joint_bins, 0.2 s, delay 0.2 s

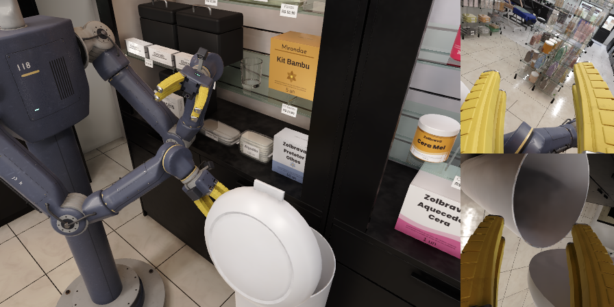R joints 27 -8 -39 94 24 -100 157, 637 100 856, 63 16 -76, 77 3 64, 80. L joints 33 9 2 125 117 -104 -141, 519 63 1215, 23 -97 -8, -86 -24 45, 86. Camera 1032 -555 1586, -42 72 -55, 87 49 -2

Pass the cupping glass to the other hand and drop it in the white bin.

118 128 132 141 128 123 122 185 128 128 128 128 128 128 128 197
